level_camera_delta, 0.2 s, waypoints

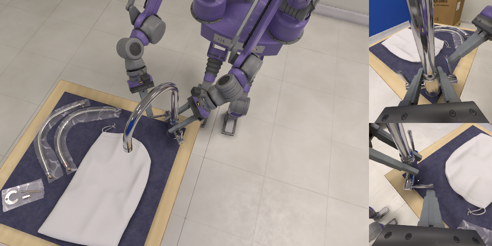R -87 866 503, 25 80 -55, -91 0 -41, 0. L -12 849 452, -79 53 -30, -35 0 94, 36. Camera 931, 4 88 48, 100 -4 0

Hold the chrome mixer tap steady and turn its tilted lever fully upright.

R507497495 L500500499500500500465
